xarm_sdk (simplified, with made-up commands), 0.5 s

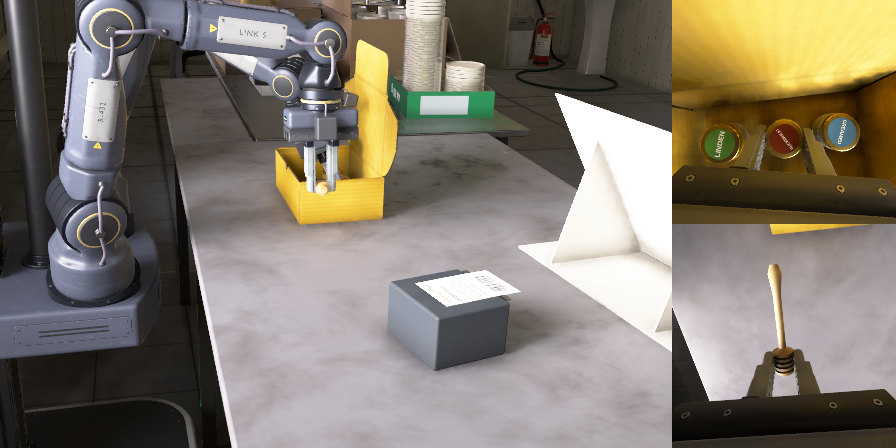R 427 -302 124, 0 -8 -100, 100 -1 0, 21. L 527 -41 36, 40 -8 -91, -21 -98 0, 40. Base. Camera 116 -1559 532, 24 91 -35, 97 -25 2
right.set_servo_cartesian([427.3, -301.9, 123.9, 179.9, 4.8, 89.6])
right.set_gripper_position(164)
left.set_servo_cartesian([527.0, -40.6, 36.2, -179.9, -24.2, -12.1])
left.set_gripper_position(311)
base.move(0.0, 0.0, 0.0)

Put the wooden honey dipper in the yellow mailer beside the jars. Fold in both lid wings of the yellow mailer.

right.set_servo_cartesian([427.2, -301.8, 124.1, 179.9, 4.8, 89.6])
right.set_gripper_position(77)
left.set_servo_cartesian([527.2, -40.5, 33.4, -179.8, -24.1, -12.1])
left.set_gripper_position(427)
